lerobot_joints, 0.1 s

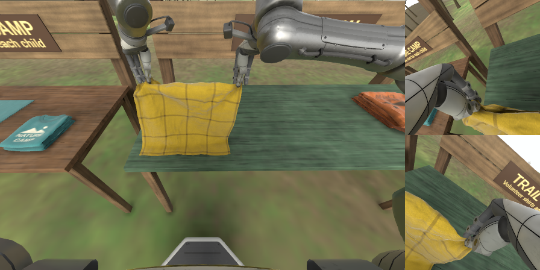R joints 92 61 -61 127 73 -94 86, 599 -125 1106, 1 0 -100, 100 -3 1, 0, tips 17 43 134, 27 55 136, 7 52 135, -11 51 132. L joints 119 63 -97 96 -95 86 -91, 629 201 1103, 0 0 -100, -82 -57 0, 0, tips 18 -45 134, 26 -56 136, 5 -54 135, -11 -51 132. Torso joints 622. Base. Head 0 46. Camera 136 0 1322, 69 0 -72, 0 -100 0
{"right_j1.pos": 91.7, "right_j2.pos": 60.7, "right_j3.pos": -61.3, "right_j4.pos": 126.5, "right_j5.pos": 72.5, "right_j6.pos": -93.8, "right_j7.pos": 86.0, "right_grip.pos": 0, "right_thumb_x.pos": 17.3, "right_thumb_y.pos": 43.2, "right_thumb_z.pos": 134.1, "right_index_x.pos": 26.5, "right_index_y.pos": 54.6, "right_index_z.pos": 135.9, "right_middle_x.pos": 6.8, "right_middle_y.pos": 52.1, "right_middle_z.pos": 135.4, "right_ring_x.pos": -11.0, "right_ring_y.pos": 50.8, "right_ring_z.pos": 131.5, "left_j1.pos": 118.8, "left_j2.pos": 62.7, "left_j3.pos": -96.9, "left_j4.pos": 96.4, "left_j5.pos": -95.0, "left_j6.pos": 86.4, "left_j7.pos": -90.8, "left_grip.pos": 0, "left_thumb_x.pos": 17.6, "left_thumb_y.pos": -44.6, "left_thumb_z.pos": 133.9, "left_index_x.pos": 25.7, "left_index_y.pos": -55.8, "left_index_z.pos": 136.2, "left_middle_x.pos": 5.1, "left_middle_y.pos": -54.2, "left_middle_z.pos": 134.8, "left_ring_x.pos": -11.1, "left_ring_y.pos": -51.2, "left_ring_z.pos": 131.6, "t1.pos": 622.1, "forward.pos": 0.0, "left.pos": 0.0, "turn_left.pos": 0.0, "pan.pos": 0.0, "tilt.pos": 46.0}

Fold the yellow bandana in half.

{"right_j1.pos": 92.5, "right_j2.pos": 60.6, "right_j3.pos": -60.8, "right_j4.pos": 125.6, "right_j5.pos": 74.0, "right_j6.pos": -94.3, "right_j7.pos": 85.4, "right_grip.pos": 0, "right_thumb_x.pos": 22.3, "right_thumb_y.pos": 81.2, "right_thumb_z.pos": 113.1, "right_index_x.pos": 18.4, "right_index_y.pos": 31.2, "right_index_z.pos": 123.8, "right_middle_x.pos": 5.5, "right_middle_y.pos": 40.6, "right_middle_z.pos": 128.6, "right_ring_x.pos": -11.0, "right_ring_y.pos": 51.0, "right_ring_z.pos": 131.6, "left_j1.pos": 119.5, "left_j2.pos": 63.5, "left_j3.pos": -96.6, "left_j4.pos": 96.6, "left_j5.pos": -94.4, "left_j6.pos": 87.5, "left_j7.pos": -90.8, "left_grip.pos": 0, "left_thumb_x.pos": 22.5, "left_thumb_y.pos": -81.0, "left_thumb_z.pos": 114.1, "left_index_x.pos": 19.1, "left_index_y.pos": -31.6, "left_index_z.pos": 124.7, "left_middle_x.pos": 5.4, "left_middle_y.pos": -44.1, "left_middle_z.pos": 129.1, "left_ring_x.pos": -11.1, "left_ring_y.pos": -51.0, "left_ring_z.pos": 131.5, "t1.pos": 622.0, "forward.pos": 0.0, "left.pos": 0.0, "turn_left.pos": 0.0, "pan.pos": 0.0, "tilt.pos": 46.0}
